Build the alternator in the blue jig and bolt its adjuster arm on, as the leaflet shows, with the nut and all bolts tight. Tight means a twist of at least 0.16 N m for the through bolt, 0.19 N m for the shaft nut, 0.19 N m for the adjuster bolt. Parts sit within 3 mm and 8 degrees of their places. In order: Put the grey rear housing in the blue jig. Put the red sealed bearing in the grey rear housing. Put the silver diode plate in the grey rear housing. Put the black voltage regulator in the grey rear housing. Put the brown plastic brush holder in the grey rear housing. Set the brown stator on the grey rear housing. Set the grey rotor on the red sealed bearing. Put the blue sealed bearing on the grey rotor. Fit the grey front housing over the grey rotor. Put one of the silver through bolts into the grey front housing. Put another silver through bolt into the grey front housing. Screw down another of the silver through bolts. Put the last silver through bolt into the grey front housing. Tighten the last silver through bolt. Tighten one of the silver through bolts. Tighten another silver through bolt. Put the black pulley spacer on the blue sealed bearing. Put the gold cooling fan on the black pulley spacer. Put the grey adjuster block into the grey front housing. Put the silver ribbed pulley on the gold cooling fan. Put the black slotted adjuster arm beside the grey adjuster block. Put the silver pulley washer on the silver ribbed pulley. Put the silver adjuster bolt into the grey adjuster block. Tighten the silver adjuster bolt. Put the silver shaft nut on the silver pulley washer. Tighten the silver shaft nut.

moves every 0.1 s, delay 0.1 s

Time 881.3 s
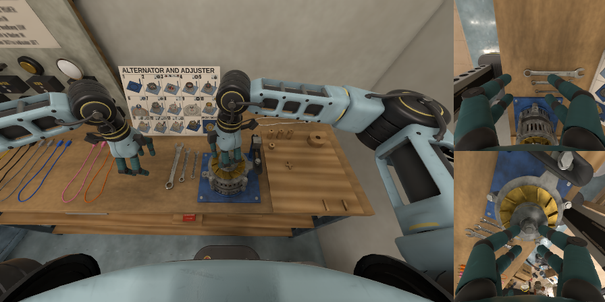C553 R499601315489599493555500416026t519479631i519521631m481520631r481479631e579551301 L437603313500600501501499600055t519535632i519464631m481465631r481535631e379542262 E500554

R510500493500425500500
R512500495500425500500
R512499497500425500500
R512499499500425500500
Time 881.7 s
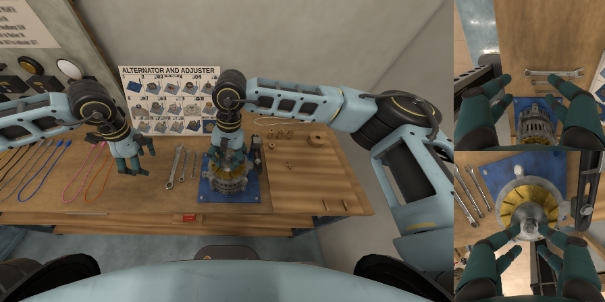C553 R502601313498599487599500486026t519479631i519521631m481520631r481479631e577551301 L437603313500600501501499600055t519535632i519464631m481465631r481535631e379542262 E500554

R511499502500425500500
R510500504500425500500
R509500506500426500500
R507500507500428499500
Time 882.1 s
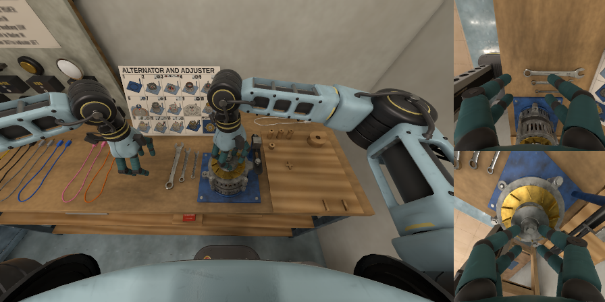C553 R505601314509599490575500566026t519479631i519521631m481520631r481479631e575551302 L437603313500600501501499600055t519535632i519464631m481465631r481535631e379542262 E500554

R505500507500434499500
R503500506500448499500
R502500504500463500500
R501499503500479500500
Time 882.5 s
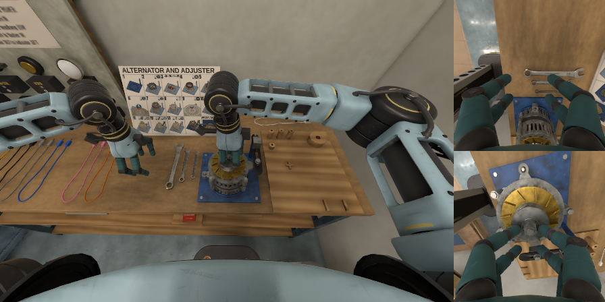C553 R507602317514599498515500599026t519479631i519521631m481520631r481479631e574550302 L437603313500600501501499600055t519535632i519464631m481465631r481535631e379542262 E500554

R501499501
hold
R501500499
hold
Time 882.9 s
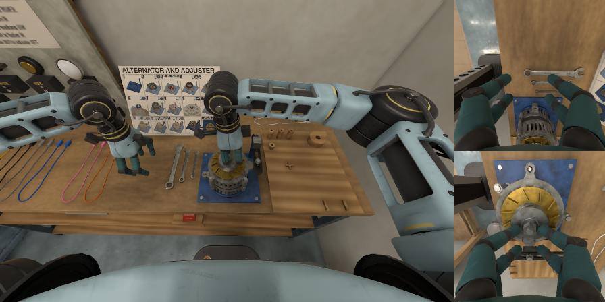C553 R507602318514599500502500600026t519479631i519521631m481520631r481479631e574549302 L437603313500600501501499600055t519535632i519464631m481465631r481535631e379542262 E500554

hold
Rt500505500i500496500m500496500r500504500
hold
R502499499500499501500i500496500
Rt500505500i500496500m500496500r500504500
Rt500505500i500496500m500496500r500504500
